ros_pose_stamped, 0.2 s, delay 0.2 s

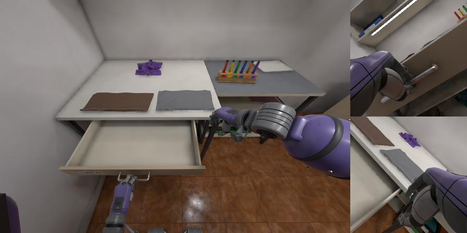R 446 -173 928, 9 4 -99, 94 34 10, 40, tips 15 20 124, 21 74 125, 4 74 125, -12 75 122. L 297 197 715, 72 0 -70, -70 0 -72, 0, tips 16 -45 122, 25 -53 125, 6 -50 124, -10 -43 56. Base. Head 0 49. Camera 161 0 1327, 66 0 -75, 0 -100 0
right_pose: {position: {x: 0.4464, y: -0.1730, z: 0.9278}, orientation: {x: 0.573, y: 0.818, z: 0.042, w: 0.029}}
right_gripper: {position: 0.0396}
right_thumb: {thumb_x: 0.0151, thumb_y: 0.0197, thumb_z: 0.1242}
right_index: {index_x: 0.0208, index_y: 0.0742, index_z: 0.1252}
right_middle: {middle_x: 0.0040, middle_y: 0.0743, middle_z: 0.1254}
right_ring: {ring_x: -0.0123, ring_y: 0.0749, ring_z: 0.1216}
left_pose: {position: {x: 0.2973, y: 0.1965, z: 0.7150}, orientation: {x: -0.653, y: 0.650, z: -0.275, w: 0.274}}
left_gripper: {position: 0.0000}
left_thumb: {thumb_x: 0.0158, thumb_y: -0.0450, thumb_z: 0.1221}
left_index: {index_x: 0.0247, index_y: -0.0533, index_z: 0.1253}
left_middle: {middle_x: 0.0056, middle_y: -0.0503, middle_z: 0.1236}
left_ring: {ring_x: -0.0099, ring_y: -0.0428, ring_z: 0.0559}
base: {forward: 0.0000, left: 0.0000, turn_left: 0.000}
head: {pan: 0.002, tilt: 0.850}

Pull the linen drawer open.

right_pose: {position: {x: 0.4448, y: -0.1731, z: 0.9286}, orientation: {x: 0.573, y: 0.818, z: 0.042, w: 0.029}}
right_gripper: {position: 0.0395}
right_thumb: {thumb_x: 0.0152, thumb_y: 0.0195, thumb_z: 0.1242}
right_index: {index_x: 0.0208, index_y: 0.0742, index_z: 0.1251}
left_pose: {position: {x: 0.2796, y: 0.1965, z: 0.7200}, orientation: {x: -0.651, y: 0.651, z: -0.276, w: 0.276}}
left_gripper: {position: 0.0004}
left_thumb: {thumb_x: 0.0212, thumb_y: -0.0823, thumb_z: 0.0973}
left_index: {index_x: 0.0181, index_y: -0.0293, index_z: 0.1127}
left_middle: {middle_x: 0.0045, middle_y: -0.0324, middle_z: 0.1116}
left_ring: {ring_x: -0.0099, ring_y: -0.0428, ring_z: 0.0558}
base: {forward: -0.0001, left: 0.0000, turn_left: 0.000}
